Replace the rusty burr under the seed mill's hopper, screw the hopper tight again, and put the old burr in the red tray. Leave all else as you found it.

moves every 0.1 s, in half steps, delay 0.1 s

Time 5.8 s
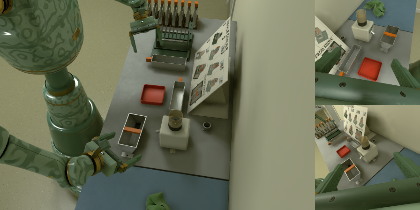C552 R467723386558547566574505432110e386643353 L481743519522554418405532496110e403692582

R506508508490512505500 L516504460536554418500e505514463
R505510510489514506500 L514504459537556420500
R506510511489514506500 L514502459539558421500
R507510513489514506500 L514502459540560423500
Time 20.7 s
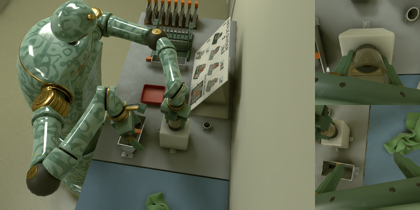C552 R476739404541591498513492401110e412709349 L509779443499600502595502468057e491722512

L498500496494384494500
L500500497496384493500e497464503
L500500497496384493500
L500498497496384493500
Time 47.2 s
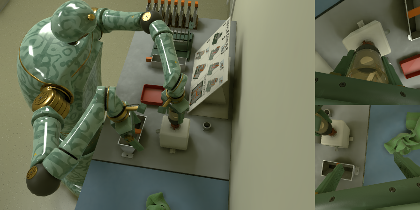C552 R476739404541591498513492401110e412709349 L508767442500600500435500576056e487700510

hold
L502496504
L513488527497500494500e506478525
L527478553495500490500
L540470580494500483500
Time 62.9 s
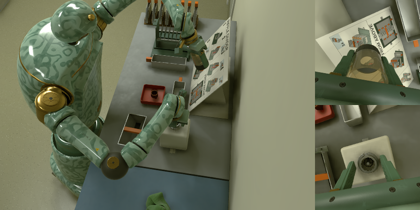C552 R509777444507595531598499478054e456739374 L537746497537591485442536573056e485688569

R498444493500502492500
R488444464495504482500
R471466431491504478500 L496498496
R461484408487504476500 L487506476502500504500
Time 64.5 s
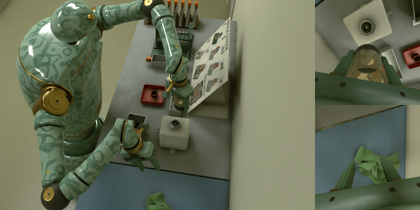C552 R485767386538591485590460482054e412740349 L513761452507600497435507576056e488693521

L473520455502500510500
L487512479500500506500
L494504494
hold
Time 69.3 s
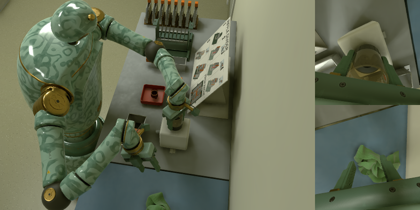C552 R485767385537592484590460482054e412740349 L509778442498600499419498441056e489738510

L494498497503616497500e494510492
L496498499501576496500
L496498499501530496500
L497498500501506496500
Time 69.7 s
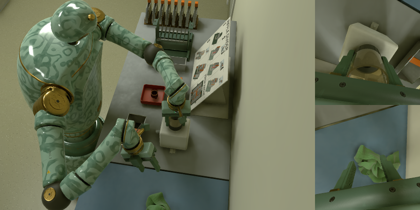C552 R485767386537592484590460482054e413741349 L509778442498600499400498502056e487741508

hold
L497498500501500496511
L497498500501494496500
L496498502501482496500
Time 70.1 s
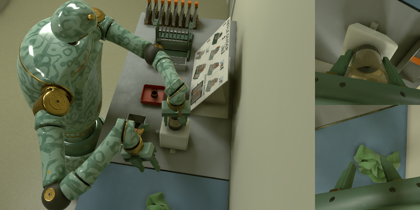C552 R485767385537591484590460482054e413741349 L508778442498600499400498502067e487741508

L499500501500444497500
L501500501499404499500
L501498499499382499500
L500498500497378500500
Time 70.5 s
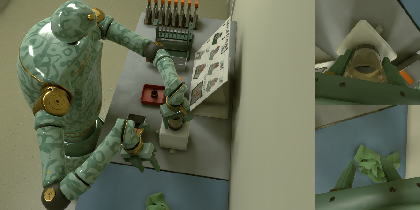C552 R485767385537591484590460482054e412741349 L508778442500600500411499455067e489739509

L499498501497376500500
L499498501497376500500
L499498501497378500500
L499500501497378500500
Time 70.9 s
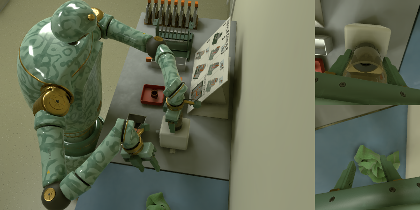C552 R485767385537591484590460482054e413741349 L508778442500600500478500402067e490733511

L499498501497376500500
L499498501497376500500
L499498501497378500500
L499500501499378501500
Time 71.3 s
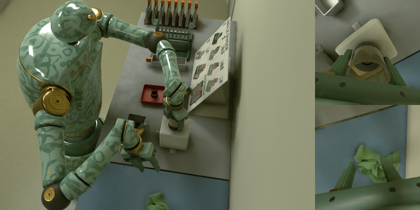C552 R485767385537591484590460482054e413741349 L508778442500600499562500421067e491728512

L499498501499378501500
L497498500497378500500
L499498501497378500500
L499500501497378500500e497462497
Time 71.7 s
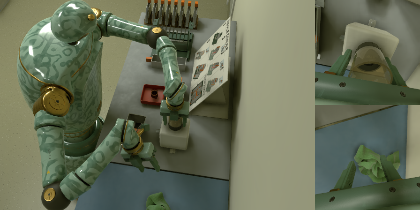C552 R485767385537591484590460482054e413741349 L508778442500600499600500497067e492722512

L499500501497376500500
L499498501499376499500
L499498501497378500500
L499498501497378500500
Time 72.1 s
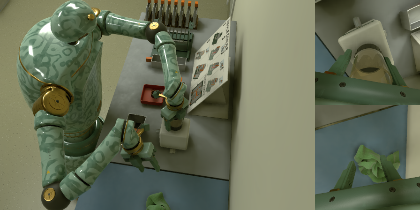C552 R485767385537591484590460482054e412740349 L508778442500600500565500576067e491714512

L497500503497378500500
L499498501497386500484
L497498500499426501500
hold
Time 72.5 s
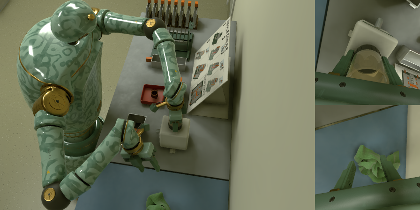C552 R485767385537591484590460482054e412741349 L508778442500600500489500599057e489708511

L497498500500496500500
L497498500500508500500
L497498500500550500494e504508501
L497498500501596501500
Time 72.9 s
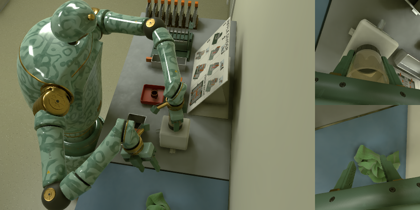C552 R485767385537591484590460482054e413741349 L508778442500600500489500599056e489708510

L499498499503620500500
L499498499503624500500
L499498499503626500500
L498498496504628498500
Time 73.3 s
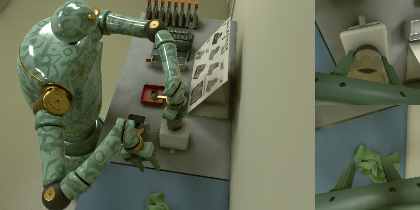C552 R485767386537591484590460482054e413741349 L508779443499600499565501576056e491713512

L497498494504628498500
L497498494504626498500
L496498493503626497500
L494498494503626497500e498524493
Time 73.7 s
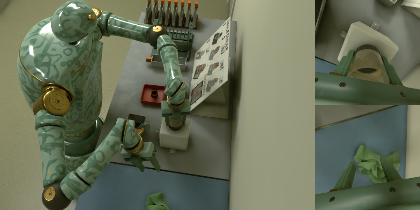C552 R485767386537591484590460482054e413741349 L509779443498600499600502496056e492721513

L493498493503626497500
L493498493503626497500
L491498495503628497500
L491498495503628497500
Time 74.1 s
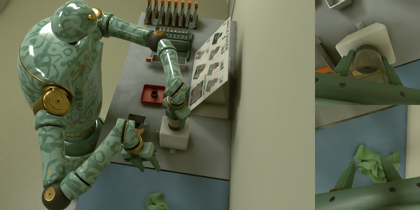C552 R485767386537592484590460482054e413741349 L509779443499600500560500420056e492726513

L490498496501628499500
L490498496503628500500
L489498497504626501500
L489498497504626501500
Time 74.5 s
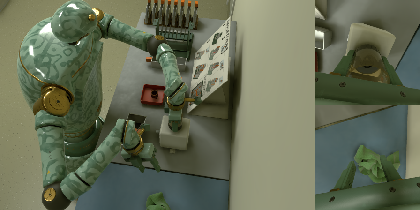C552 R485767385537592484590460482054e412741349 L509779442500600499475499403056e491733512

L490498499504626501500
L490498499506628500500
L492498500506628500500
L493498502504618498500
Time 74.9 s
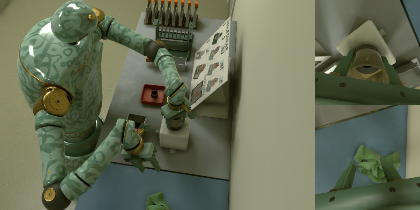C552 R485767385537592484590460482054e412741349 L509779442499600498409498459056e489738511

L493498502504576498500
L494498503504532498500
L494498503503508497500
hold
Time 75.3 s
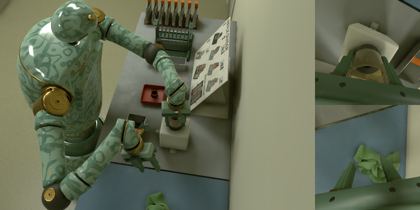C552 R485767385537592484590460482054e412741349 L509779442498600498400498502056e488741509

hold
Re503510503 L497498503500500500500
hold
hold
hold
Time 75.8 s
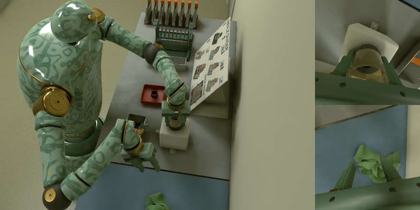C552 R485767385537592484590460482054e413742350 L509779442498600498400498502056e488742509

L499498501
hold
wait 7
L496498502501494499510
L496498502503482497500
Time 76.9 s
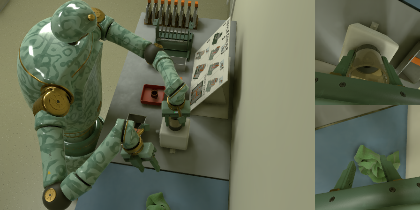C552 R485767385537591484590460482054e413742350 L509779442498600498400498502059e488742509

L496498502503444497500
L499498501500404500500
L499498501497382500500
L499498501497378500500
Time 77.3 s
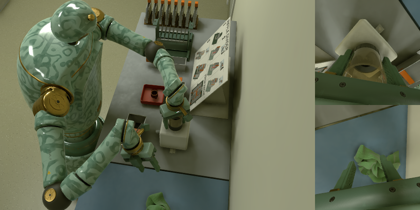C552 R485767385537591484590460482054e413742350 L508779442499600500411499455066e489739510

L499498501497378500500
L500498500497378500500
L500498500497376500500
L499500501497376500500
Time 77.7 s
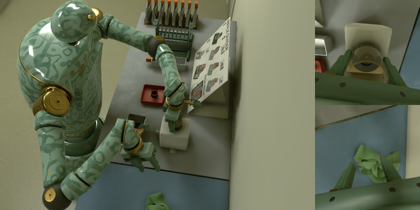C552 R485767385537591484590460482054e413742350 L508779442499600500478499403066e491733512

L499498501497378500500
L499498501497378500500
L500498500497378500500
L499500499499378501500
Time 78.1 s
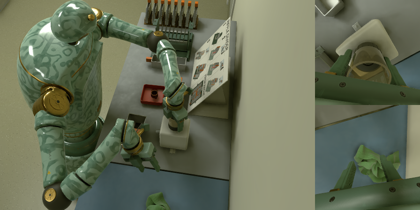C552 R485767385537591484590460482054e413742350 L508779442500600499561500421066e492727513

L499498499499376501500
L497498500497376500500
L499498501497378500500
L500498503497378500500
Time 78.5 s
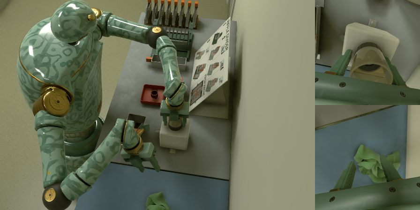C552 R485767385537591484590460482054e413742350 L508779442500600500600500497066e492721512

L499498501497378500500
L497500500499378499500e493462493
L499500501499378501500
L499498501497376500500
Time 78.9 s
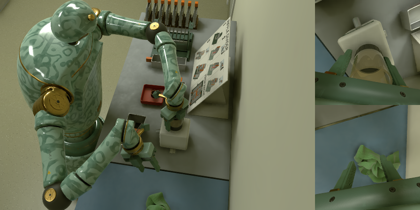C552 R485767385537591484590460482054e413742350 L508779442500600500566500575066e491715512

L499498501497378500500
L499498501499386499485
L500498500500426500500
L500498500500470500500
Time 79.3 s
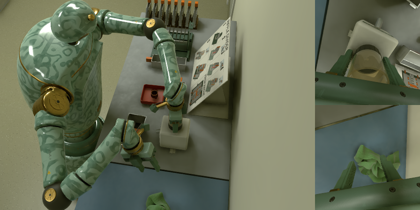C552 R485767385537591484590460482054e413742350 L508779442500600500489500599056e489708510

hold
L500498500500510500500
L500498500500552500494e504508504
L500498500501596501500
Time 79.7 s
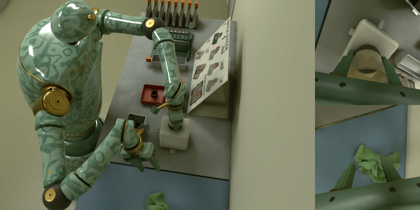C552 R485767385537591484590460482054e413742350 L508779442500600500489500599056e489708510

L499498499501620501500
L500498497503626500500
L500498497504628501500
L498498496506628500500
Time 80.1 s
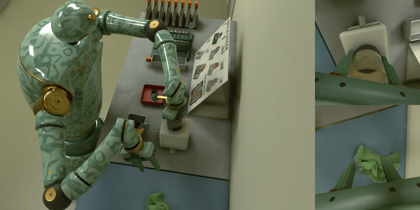C552 R485767386537591484590460482054e413742350 L508779443500600499565501576056e491713513

L498498496504626498500
L497498494506626497500e498526490
L497498494506628497500
L496498493506628497500
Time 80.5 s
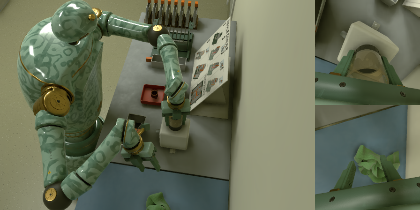C552 R485767386537591484590460482054e413742350 L509779443498600498600502497056e492720514

L494498492504628496500
L493498493504628496500
L493498493501628496500
L490498493501628496500
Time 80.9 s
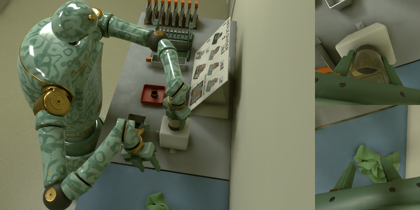C552 R485767386537592484590460482054e413742350 L509779443498600500560501420056e492727513

L490498493501628496500
L489498495501628496500
L489498497503628497500
L489498497503628497500
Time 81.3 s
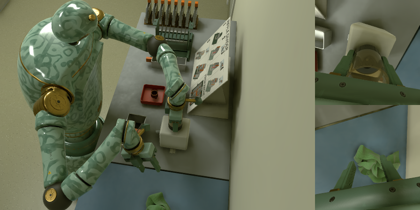C552 R485767385537592484590460482054e413742350 L509779442499600499476499403056e491733512

L490498499503628497500
L489498500503628497500
L490498502503628497500
L492498503504620496500
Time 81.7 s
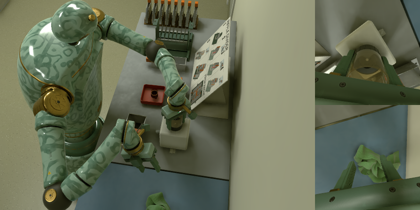C552 R485768385537592484590460482054e413742350 L509779442498600499409498458056e489738510

L493498504504578496500
L494496503504532496500
hold
hold
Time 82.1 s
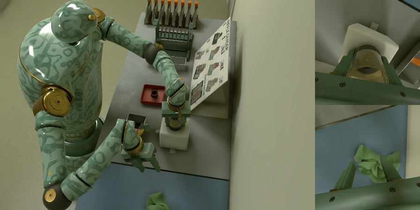C552 R485767385537592484590460482054e413742350 L509779442498600498400498502056e488741509

L496498502500500500500
hold
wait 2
L499498501500500500500
hold
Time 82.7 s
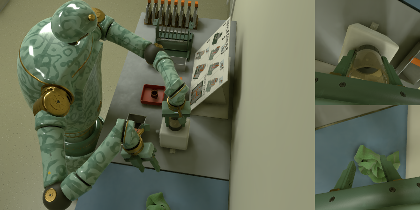C552 R485767385537592484590460482054e413742350 L509779442498600498400498501056e488741509

hold
hold
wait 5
L497498503501496499510
L496496504503484497500
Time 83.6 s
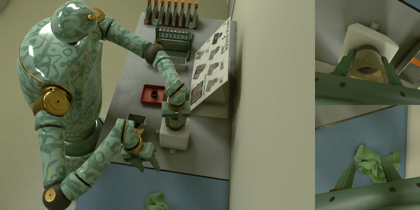C552 R485767385537591484590460482054e413742350 L509779442498600498400498501056e488741509

L497496503501444496500
L499498501499404499500
L499500501497382500500
L499500501497376500500
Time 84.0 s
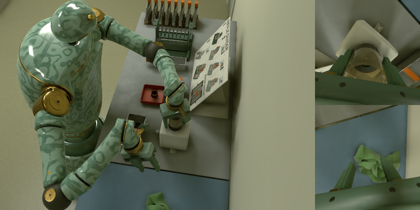C552 R485767385537591484590460482054e413742350 L508779442500600500406500465066e489739510

L499498501497376500500
L500498500497376500500
L500498500497376500500
L499500501499374501500
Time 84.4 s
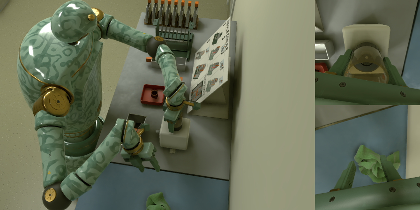C552 R485767385537591484590460482054e413742350 L508779442500600499468499405066e491733512

L499498501499376501500
L500498500497376500500
L500498500497376500500
L497498500497376500500
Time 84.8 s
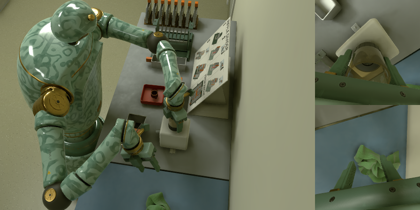C552 R485767385537591484590460482054e413742350 L508779442500600500554500416066e491727512

L497498500497376500500
L499498501499376499500
L499500501497376500500
L499500501497376500500
